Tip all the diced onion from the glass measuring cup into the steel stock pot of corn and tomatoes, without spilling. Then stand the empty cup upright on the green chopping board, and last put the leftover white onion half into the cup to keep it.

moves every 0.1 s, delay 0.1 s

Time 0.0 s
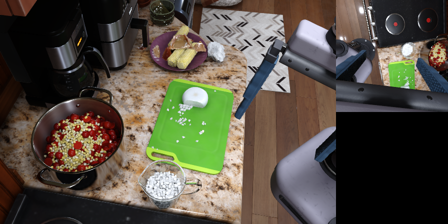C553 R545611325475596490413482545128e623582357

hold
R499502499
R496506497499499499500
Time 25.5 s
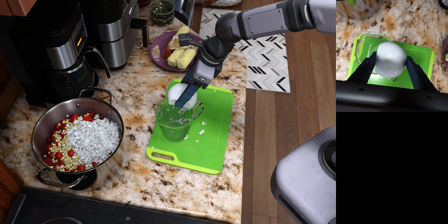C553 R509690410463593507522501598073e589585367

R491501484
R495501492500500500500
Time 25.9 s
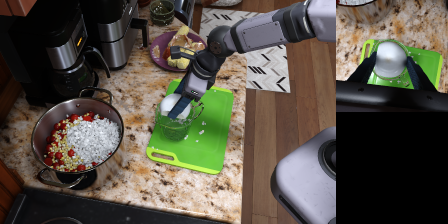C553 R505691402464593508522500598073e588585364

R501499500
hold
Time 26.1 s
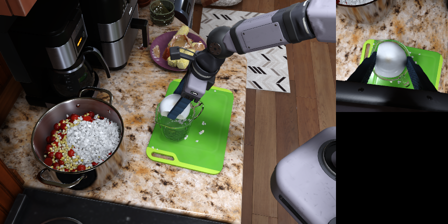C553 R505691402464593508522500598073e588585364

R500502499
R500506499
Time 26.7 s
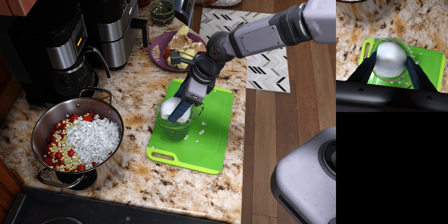C553 R505695401464593508522500598073e586586365

R500514500
R500511500
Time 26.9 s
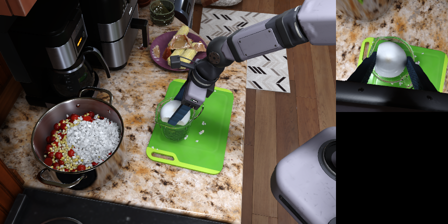C553 R505699401464593508522500598073e585587366

R501507500500500500510
R500503500500500500505
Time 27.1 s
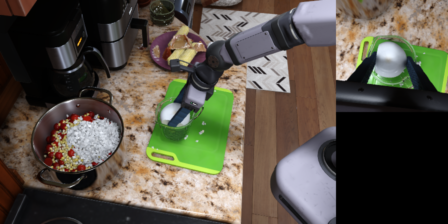C553 R505701401464593508522500598073e583587367

hold
hold
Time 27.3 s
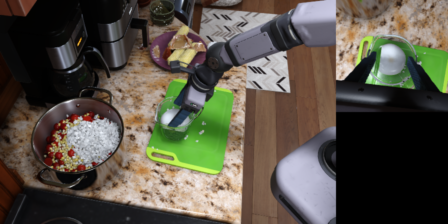C553 R505702401464593508522500598077e583587367

hold
hold
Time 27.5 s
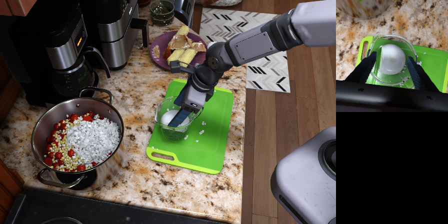C553 R505702401464593508522500598077e583587367

R500496500500500500495
R500491500
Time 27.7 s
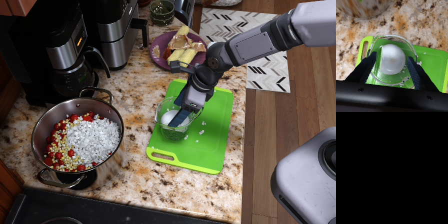C553 R505702401464593508522500598077e583587367

R500483500
R501476500
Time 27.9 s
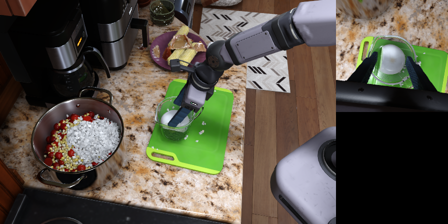C553 R505700401464593508522500598072e584587366

R502466499501500502500
R505460499501500505540
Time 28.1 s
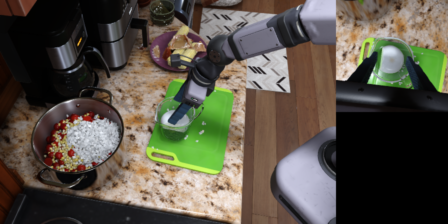C553 R505695401464593508522500598072e587586365

R509457498502500508540
R511459498502500510540
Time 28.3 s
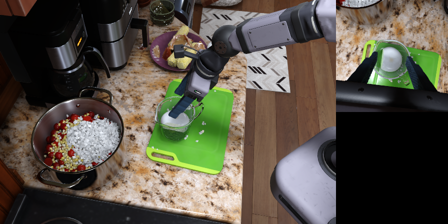C553 R506686401460591509522500598081e593583362

R509465498502500509517
R507473498502500507500
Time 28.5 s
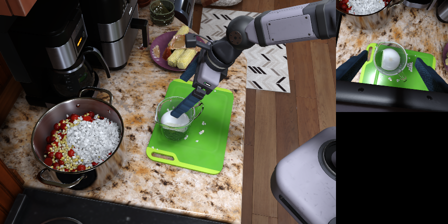C553 R509677400453588511522500598121e601581357

R504482499501500505500
R503489500500500503500
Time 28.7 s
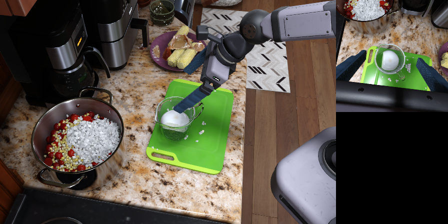C553 R510670400448585512522500597128e607581354

R501495500
hold
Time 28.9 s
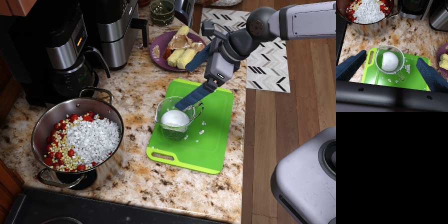C553 R511668400446583512522500597128e609581352

hold
hold
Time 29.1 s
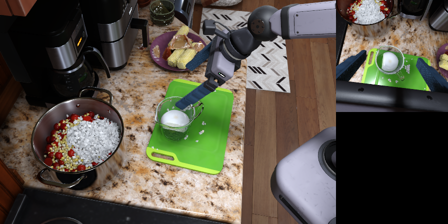C553 R511667400446583512522500597128e609581352

hold
hold
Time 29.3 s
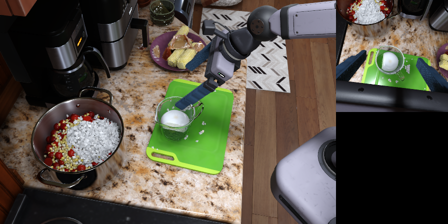C553 R511667400446583512522500597128e609581352

hold
hold
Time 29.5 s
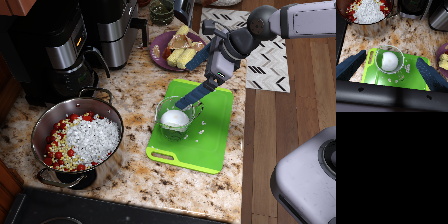C553 R511667400446583512522500597128e609581352

hold
hold
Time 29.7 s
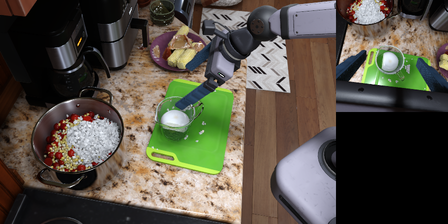C553 R511667400446583512522500597128e609581352

hold
hold
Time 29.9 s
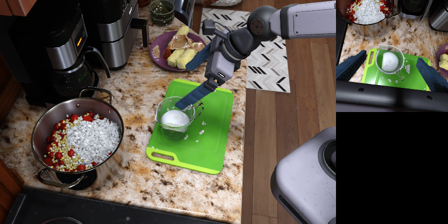C553 R511667400446583512522500597128e609581352

done
